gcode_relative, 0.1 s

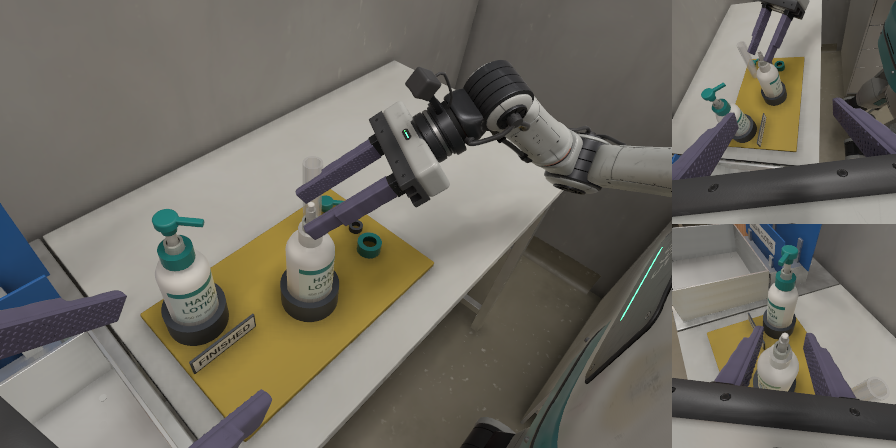R 480 43 214, 46 68 -57, 83 -56 0, 55. L 368 294 323, 19 -75 -63, -98 -20 -5, 128. Base. Camera 196 332 627, 44 -52 -73, -73 -68 5

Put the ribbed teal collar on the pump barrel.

T1 G91 G1 X0.0 Y0.0 Z0.0 A0.0 B0.0 C0.0 S61.7
